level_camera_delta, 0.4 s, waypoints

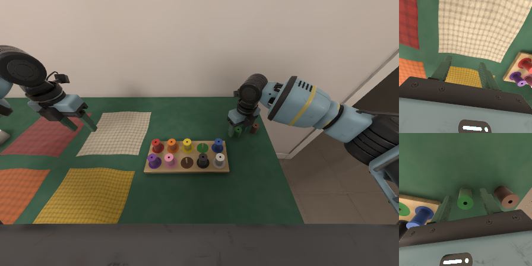R 165 447 362, -1 100 1, 90 0 44, 62. L -400 348 297, -1 100 0, 100 1 -3, 59. Base. Head 0 52. Camera 478, 0 79 62, 100 0 0

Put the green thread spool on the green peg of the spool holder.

R500511500500500500500 L500500500 B500500500
